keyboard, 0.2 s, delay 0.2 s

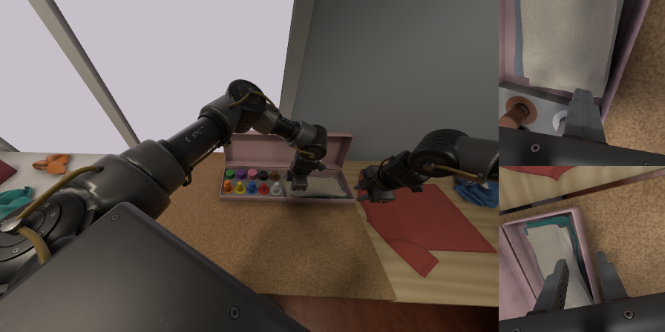R 404 513 343, 1 96 29, -3 29 -96, 33. L 191 595 427, 1 99 14, -3 14 -99, 0. Base. Head 30 47. Camera 1462, 0 73 68, 100 0 0

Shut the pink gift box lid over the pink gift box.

R> r8 s18 k1 z8 L> a3 r35 w9 i2 z13
